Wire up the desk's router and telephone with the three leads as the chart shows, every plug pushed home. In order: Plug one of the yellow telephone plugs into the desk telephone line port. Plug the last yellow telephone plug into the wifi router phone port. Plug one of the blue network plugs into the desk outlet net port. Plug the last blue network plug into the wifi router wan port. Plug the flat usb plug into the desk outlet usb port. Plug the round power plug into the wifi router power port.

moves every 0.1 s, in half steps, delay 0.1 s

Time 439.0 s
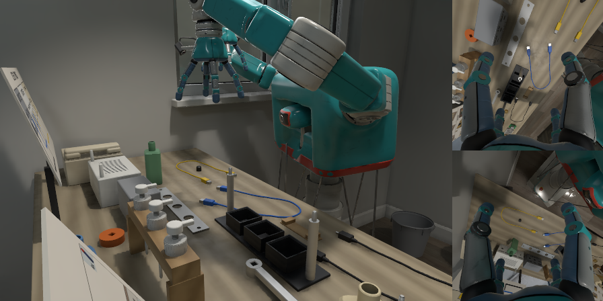C515 R500501518501600500523500403126t500427623i572500623m500572623r428500623e488481581 L493514432499600500479500598126t500573623i573500623m500427623r427500623e536494385

hold
hold
hold
hold
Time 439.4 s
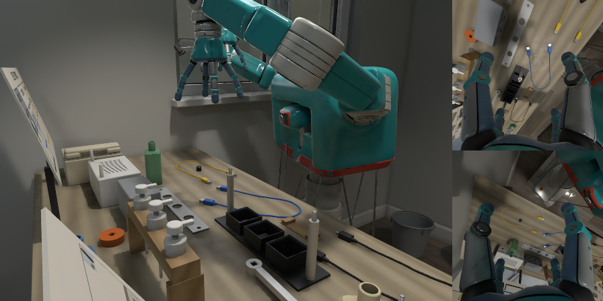C515 R500502518501600500522500403126t500427623i572500623m500572623r428500623e488481581 L492514432500600500479500598126t500573623i573500623m500427623r427500623e536494385

hold
hold
R500510493500512500500t500507500i494500500m500494500r506500500e504492502 B500500500
R494524482502528499500t500512500i488500500m500488500r512500500e509484504
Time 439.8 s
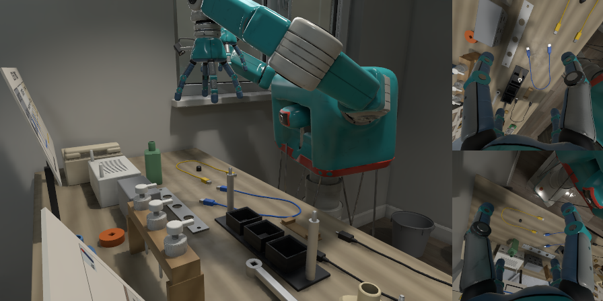C515 R500502518501600500521500402126t500428623i572500623m500572623r428500623e488481581 L492514433500600500479500598126t500573623i573500623m500427623r427500623e535494385

R494532478502538499500t500511500e514476504
R487540470502544496500t500509499i490500499m500490499r510500499e515472498
R486544469502548496500t500506500i490500500m500490500r510500500e511478491 L499500498
R490544467501548497500t500506500i489500500m500489500r511500500e501494481
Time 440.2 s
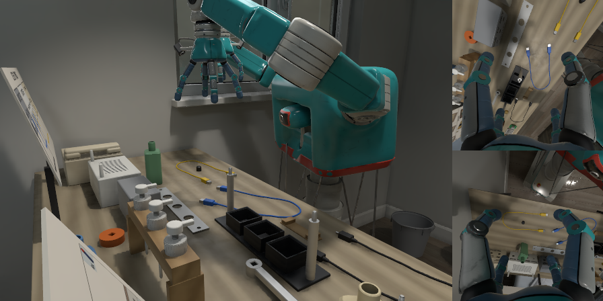C515 R498511513503600502490503400104t500441623i559500623m500559623r441500623e492476582 L492515433500600500480500598126t500573623i573500623m500427623r427500623e535494385

R489546465501550497500t500505500i488500500m500488500r512500500 L504496500
R486548464501550497500t500506500i489500500m500489500r511500500
R486548464501550497500t500507500i489500500m500489500r511500500
R488546463500550496500t500508500i488500500m500488500r512500500
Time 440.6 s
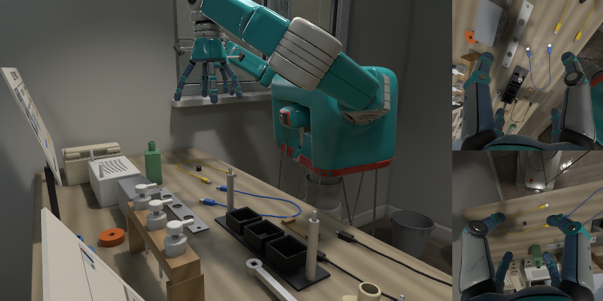C515 R494522505506600502454505411085t500448623i546500623m500546623r454500623e490477576 L492515433500600500479500598126t500573623i573500623m500427623r427500623e535494385

R488548463500550496500t500508500i488500500m500488500r512500500
R486550464500550496500t500508500i488500500m500488500r512500500
R486550464500548496500t500510500i495500500m500495500r505500500
R486550464498548497500t500512500i495500500m500495500r505500500
